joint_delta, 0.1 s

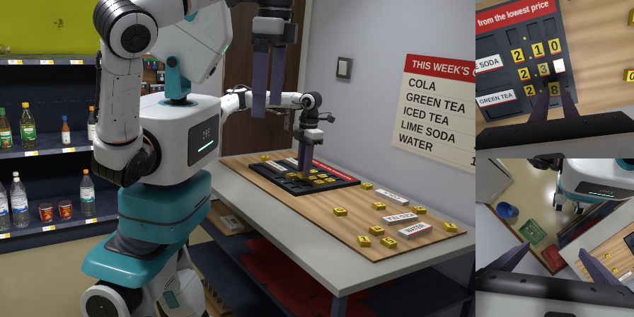R joints 164 23 -124 78 153 -110 46, 340 -153 424, 0 0 -100, 0 100 0, 128. L joints 73 94 -66 111 -86 97 60, 341 478 73, 0 0 -100, 67 -74 0, 27. Torso joints 342. Base. Camera 536 -972 584, -28 91 -31, 95 31 5

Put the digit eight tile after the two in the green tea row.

L485527486496498471520473
